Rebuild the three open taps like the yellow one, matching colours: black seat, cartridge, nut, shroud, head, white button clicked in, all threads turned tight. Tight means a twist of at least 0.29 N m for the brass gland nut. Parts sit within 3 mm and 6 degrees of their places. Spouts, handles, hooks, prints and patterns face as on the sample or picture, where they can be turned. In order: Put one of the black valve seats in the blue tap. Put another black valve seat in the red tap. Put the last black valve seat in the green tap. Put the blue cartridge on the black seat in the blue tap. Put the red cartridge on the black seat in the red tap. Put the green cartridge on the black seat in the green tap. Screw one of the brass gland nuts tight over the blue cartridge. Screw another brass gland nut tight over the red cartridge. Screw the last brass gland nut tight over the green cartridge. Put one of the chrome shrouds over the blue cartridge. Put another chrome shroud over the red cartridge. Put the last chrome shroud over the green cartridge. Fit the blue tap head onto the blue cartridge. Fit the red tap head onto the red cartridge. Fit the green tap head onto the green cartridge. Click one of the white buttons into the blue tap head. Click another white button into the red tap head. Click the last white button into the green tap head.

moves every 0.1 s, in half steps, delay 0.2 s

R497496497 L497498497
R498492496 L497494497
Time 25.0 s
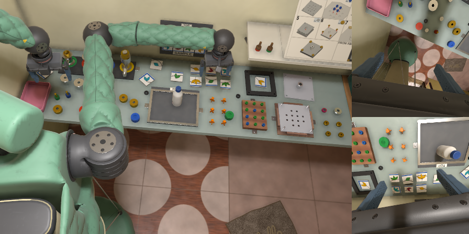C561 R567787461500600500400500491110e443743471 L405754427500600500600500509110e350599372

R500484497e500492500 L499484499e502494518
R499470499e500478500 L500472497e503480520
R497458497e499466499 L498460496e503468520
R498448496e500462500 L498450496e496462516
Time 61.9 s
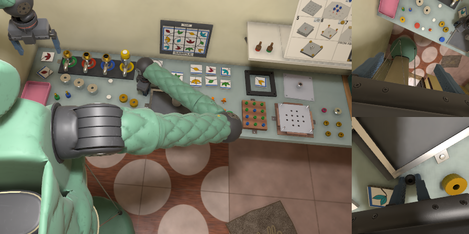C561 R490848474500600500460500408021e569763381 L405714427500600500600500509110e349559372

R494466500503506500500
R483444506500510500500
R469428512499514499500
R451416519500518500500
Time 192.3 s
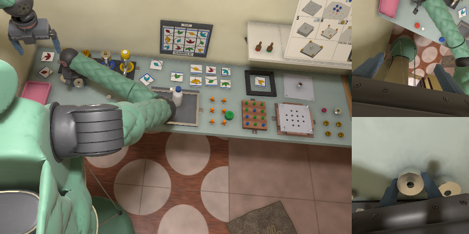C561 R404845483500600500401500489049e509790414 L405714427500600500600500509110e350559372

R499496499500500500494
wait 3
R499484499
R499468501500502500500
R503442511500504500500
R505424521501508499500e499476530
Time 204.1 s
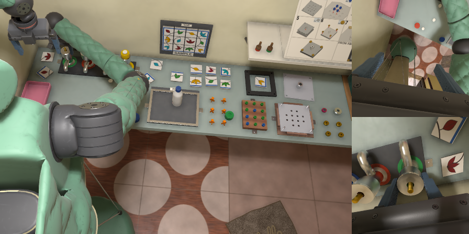C561 R386828521500600500400500509049e481778437 L405714427500600500600500509110e351558372

hold
hold
R500488497
R500474497
R500454497
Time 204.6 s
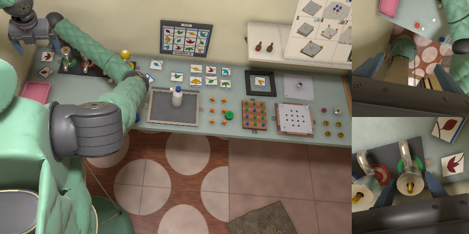C561 R386829521500600500400500509062e481778437 L405714427500600500600500509110e351558372

R503436494
R512438484
R528458468
R547480451e553506482
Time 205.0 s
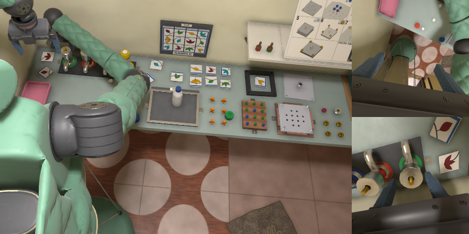C561 R387817520500600500400500509062e484776438 L405714427500600500600500509110e351558372

R569490433
R582496423
R585500418
R585504420
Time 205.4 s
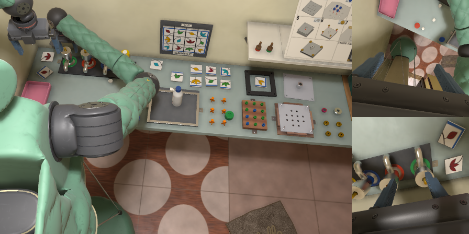C561 R398815509500600500400500509062e499779431 L405714427500600500600500509110e351558372

R582510420
R583516419
R582516420e589500439
R583518419e592494436
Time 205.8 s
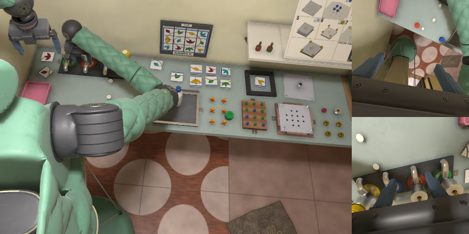C561 R416816493500600501400500509062e519782418 L405714427500600500600500509110e350558372

R585516418
R585516418
R583516422
R585516420
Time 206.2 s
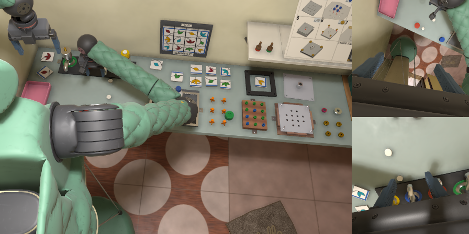C561 R433820476500600500400500508062e538780403 L405714427500600500600500509110e350558372

R583516419
R582516420
R583518419
R582524420
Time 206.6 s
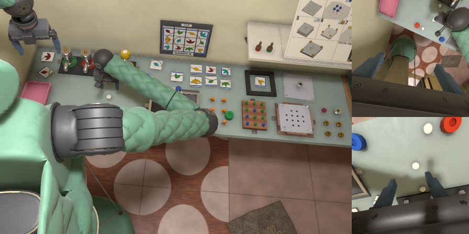C561 R451824460500600500400500509062e556774386 L405714427500600500600500509110e350559372

R576534426
R571544432e562446441
R560544441
R544536457
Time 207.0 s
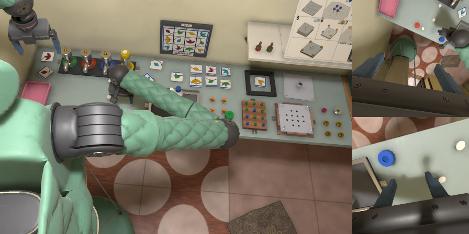C561 R468831444500600500400500509062e572763371 L405714427500600500600500509110e350559372

R529526470
R515512484
R507504490
hold
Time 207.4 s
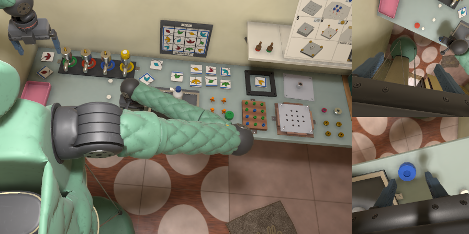C561 R477838436500600500400500509062e577757365 L405714427500600500600500509110e350559373

hold
hold
R499508499
R499520499
R499530499
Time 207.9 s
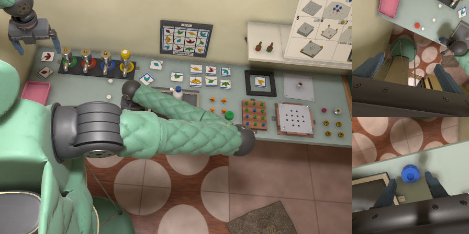C561 R477839436500600500400500509062e577757365 L405714427500600500600500509110e350559372

R499530499
R499524499
R499514499
R497506497
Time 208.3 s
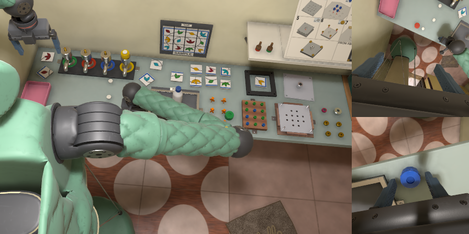C561 R477845436500600500400500509062e576760364 L405714427500600500600500509110e350559372

hold
hold
R499496499500500500460
R499498499500500500460
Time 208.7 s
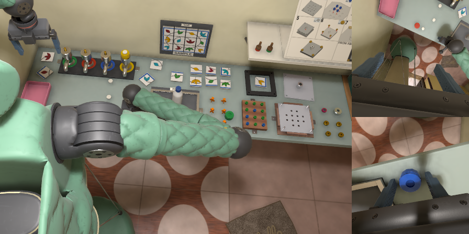C561 R477847436500600500400500509062e575760364 L405714427500600500600500509110e350559372

R499498499500500500460
R499498499501500499460
R499498499501500499490
R499498499500500500490
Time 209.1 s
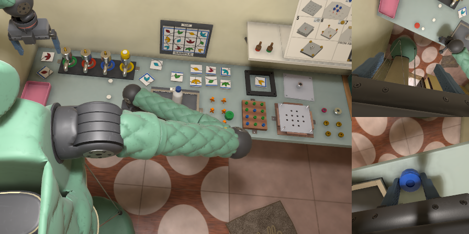C561 R477847436500600500400500509043e575761364 L405714427500600500600500509110e350559373

R499498499500500500490
hold
hold
hold
hold
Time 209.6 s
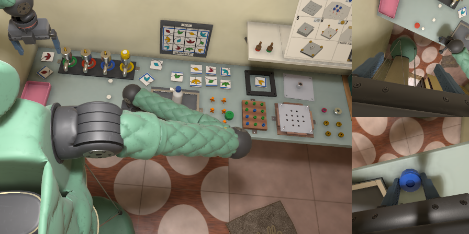C561 R477847436500600500400500509043e575761364 L405714427500600500600500509110e350559373

R499484499
R497466503
R490442516
R481426529
R473418546
R467420557
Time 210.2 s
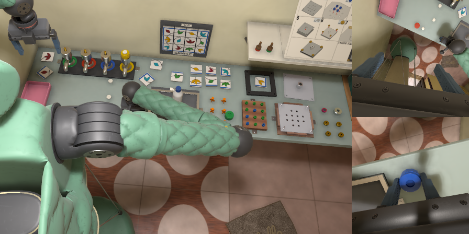C561 R476839438500600500400500509043e576759367 L405714427500600500600500509110e350559372

R462438572
R458458582
R452468590
R450472593e437534578
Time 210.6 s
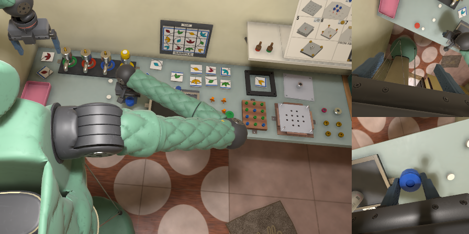C561 R469825452500600500400500508043e568764379 L405714427500600500600500509110e350559372

R448474594e434528581
R448474597e431524581
R448476594e431522578
R450474593
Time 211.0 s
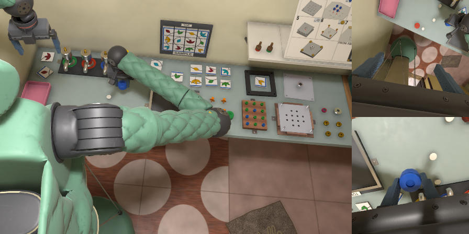C561 R459820472500600500400500509043e555770395 L405714427500600500600500509110e350558372

R450472596
R451474594
R450476593
R451476592
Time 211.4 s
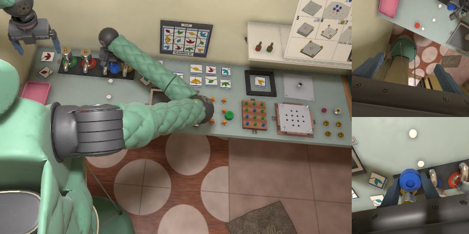C561 R449815492500600499400500509043e540773411 L405714427500600500600500509110e350559372

R456484580
R463492567
R474502544
R485506527
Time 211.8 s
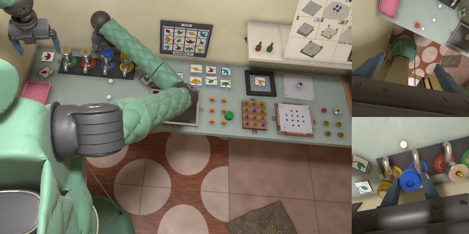C561 R440812511500600499400500509043e527772423 L405714427500600500600500509110e350559372

R492504511
hold
hold
hold
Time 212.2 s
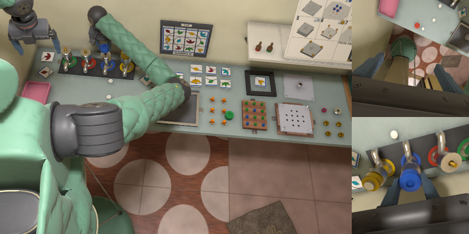C561 R437813516500600500400500509043e524772426 L405714427500600500600500509110e350558371

R499506499
R499516499
R497518497
R497514497
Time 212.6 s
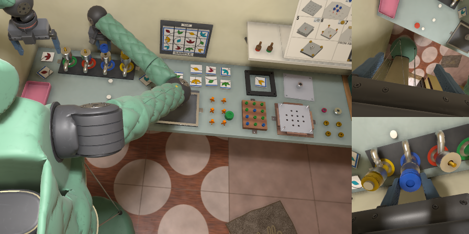C561 R437814516500600500400500509043e523773425 L405714427500600500600500509110e350559372

R500512497
R500516497
R500518497
R498522496
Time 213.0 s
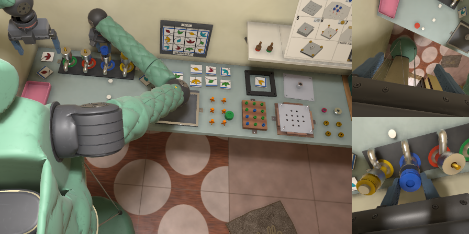C561 R437818516500600500400500508043e523774425 L405714427500600500600500509110e350558372

R499524499e493502502
R499528499e493502502
R499526499
R500530497
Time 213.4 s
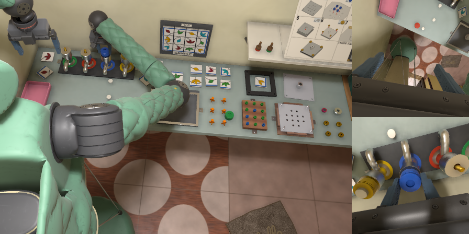C561 R437821516500600500400500508043e523774424 L405714427500600500600500509110e350558372

R500532497
hold
hold
R500518497
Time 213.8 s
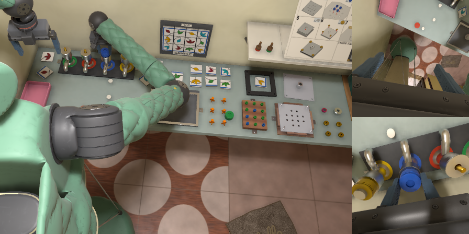C561 R437821516500600501400500509043e522774424 L405714426500600500600500509110e351559373

R500504497
R500498497
R500496497500500500513
hold
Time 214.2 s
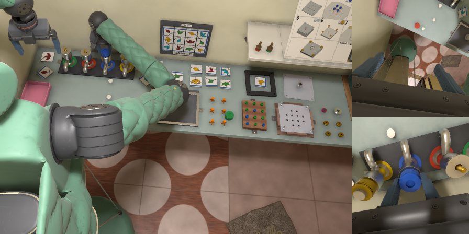C561 R437821516500600500400500509043e522774424 L405715427500600500600500509110e350559373

hold
hold
R498492496
R497482497500498500500
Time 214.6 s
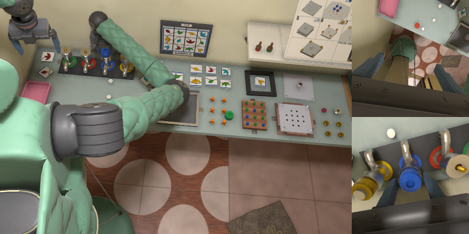C561 R437821517500600500400500509056e523774424 L405714427500600500600500509110e350558372

R497470494500496500500
R493462485500492500500
R489462468500490500500
R480472442500486500500
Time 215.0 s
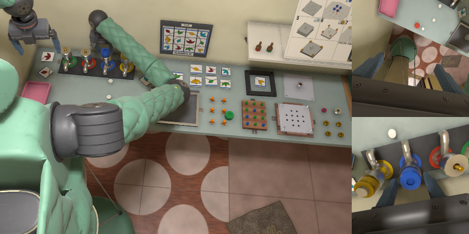C561 R437818516500600500400500507056e524773425 L405714427500600500600500509110e350558372

R473488421500484500500
R468504406500482500500
R468512400500480500503
R467526396500478500500e514516471
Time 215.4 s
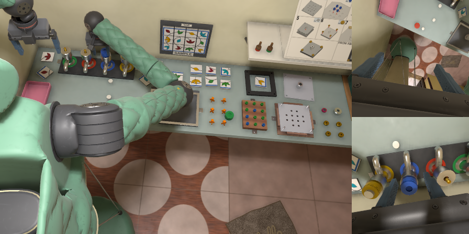C561 R432814501500600500400500495056e528774420 L405714427500600500600500509110e350558372

R465532397500478500500
R467534402499478499500
R467534402499478499503
R467536402500478500500
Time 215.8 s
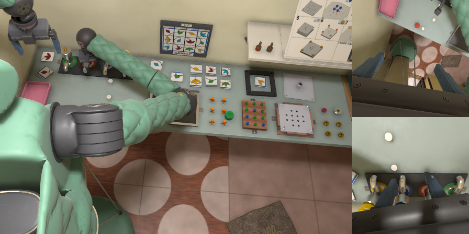C561 R426819483500600501402500481059e531778413 L405714427500600500600500509110e350558372

R467538402499480501500
R467544402499482501500
R470548410500482500500
R476544424500484500500
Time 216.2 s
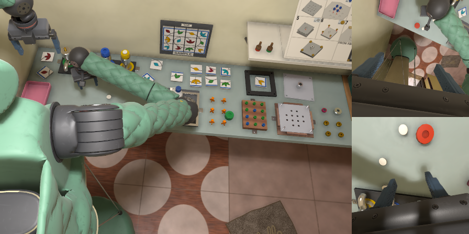C561 R419827462500600500406500466062e531783406 L405714427500600500600500509110e350559372

R479538438500488500500
R483528454500492500500
R488516469e497504497
R494506483500498500500
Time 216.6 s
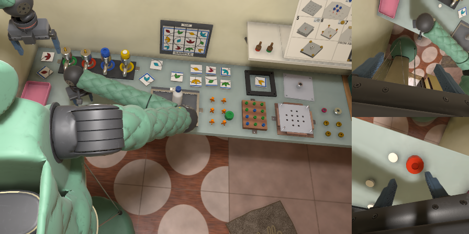C561 R415837448500600500410500457062e531787401 L405714427500600500600500509110e350559372

hold
hold
R500510497
R500522497
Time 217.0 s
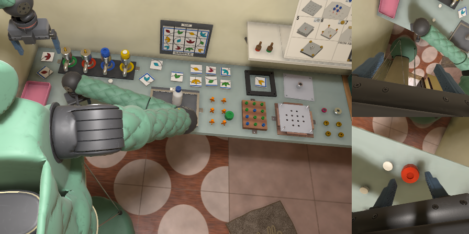C561 R414838445500600500411500455062e531787401 L405714427500600500600500509110e350559372

R499530499
R499532499
R499526499
R499516499
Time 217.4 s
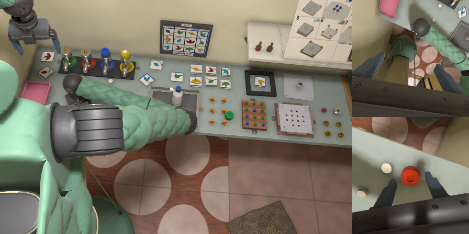C561 R414843445500600500410500455062e531788399 L405714427500600500600500509110e350559372

R499506499
hold
hold
R499498499500500500460
